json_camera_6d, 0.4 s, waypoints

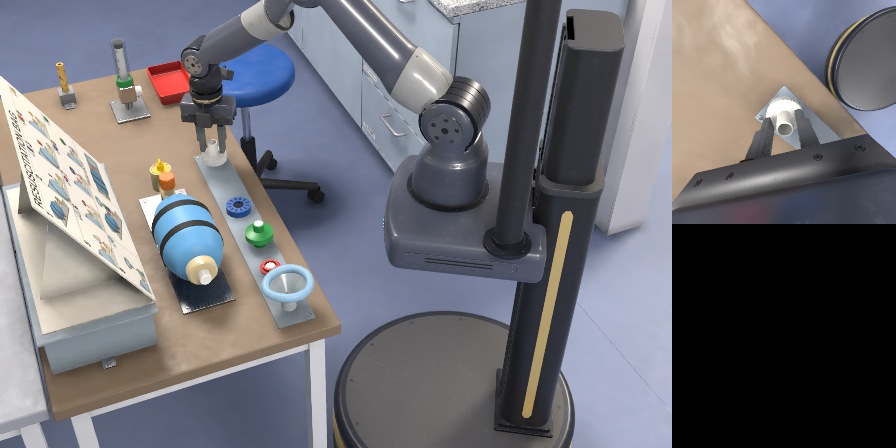R -271 -172 2006, 1 76 64, 99 8 -11, 32. Base. Camera 1214, -1 -76 -65
{"arm": {"position": [-0.271, -0.172, 2.006], "rotation": [0.135, -0.639, 0.757, 0.991, 0.081, -0.109], "gripper": 0.032}, "base": [0.000, 0.000, 0.000]}

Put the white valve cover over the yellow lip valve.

{"arm": {"position": [-0.271, -0.170, 2.007], "rotation": [0.136, -0.639, 0.757, 0.991, 0.082, -0.109], "gripper": 0.014}, "base": [0.000, 0.000, 0.000]}
